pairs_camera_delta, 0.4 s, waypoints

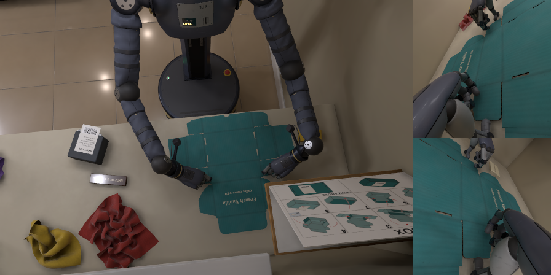R -34 167 1275, 13 29 95, 94 26 -21, 29, tips 15 16 107, 16 76 107, 6 44 75, -10 40 67, -21 39 60. L 274 129 1286, -12 31 94, 84 -48 26, 29, tips 16 -16 107, 16 -77 107, 6 -44 75, -10 -40 66, -21 -40 59. Base. Camera 1279, 0 -24 -97

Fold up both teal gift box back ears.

R: position x=+7 y=-5 z=-19 rotation rx=-3.2 ry=+10.2 rz=-2.7 grip=-4 thumb thumb_x=+2 thumb_y=+4 thumb_z=-2 index index_x=+0 index_y=+0 index_z=+0 middle middle_x=+0 middle_y=+0 middle_z=+0 ring ring_x=+0 ring_y=+0 ring_z=+0 little little_x=+0 little_y=+0 little_z=+0 | L: position x=-8 y=-3 z=-20 rotation rx=-6.0 ry=-9.9 rz=+2.5 grip=-4 thumb thumb_x=+2 thumb_y=-4 thumb_z=-2 index index_x=+0 index_y=+0 index_z=+0 middle middle_x=+0 middle_y=+0 middle_z=+0 ring ring_x=+0 ring_y=+0 ring_z=+0 little little_x=+0 little_y=+0 little_z=+0 | base forward=+0 left=+0 turn_left=+0.0
